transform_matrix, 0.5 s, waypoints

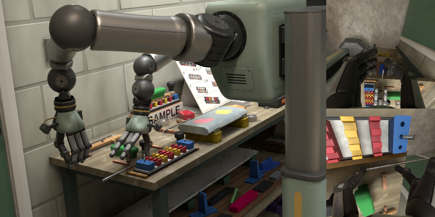R 461 103 30, 0 26 -97, -1 97 26, 68, tips 0 -44 145, 23 103 129, 0 42 146, -23 102 129. L 439 405 129, 0 -1 -100, 100 1 0, 16, tips 0 18 145, 23 -16 147, 0 -16 147, -23 -16 146. Base. Camera -563 1248 585, 60 -76 -25, -80 -60 -6
right matrix: -1.000 -0.012 0.002 0.461 -0.011 0.966 0.260 0.103 -0.005 0.260 -0.966 0.030; gripper: 0.068; thumb: 0.000 -0.044 0.145; index: 0.023 0.103 0.129; middle: 0.000 0.042 0.146; ring: -0.023 0.102 0.129
left matrix: -0.008 1.000 0.004 0.439 1.000 0.008 -0.012 0.405 -0.012 0.004 -1.000 0.129; gripper: 0.016; thumb: 0.000 0.018 0.145; index: 0.023 -0.016 0.147; middle: 0.000 -0.016 0.147; ring: -0.023 -0.016 0.146
base: 0.000 0.000 0.000

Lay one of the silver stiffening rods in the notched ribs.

right matrix: -1.000 -0.013 0.003 0.460 -0.012 0.964 0.266 0.096 -0.006 0.266 -0.964 0.079; thumb: 0.000 -0.043 0.144; index: 0.023 0.102 0.130; middle: 0.000 0.043 0.146; ring: -0.023 0.103 0.130
left matrix: -0.008 1.000 0.004 0.439 1.000 0.008 -0.012 0.404 -0.012 0.004 -1.000 0.129; gripper: 0.015
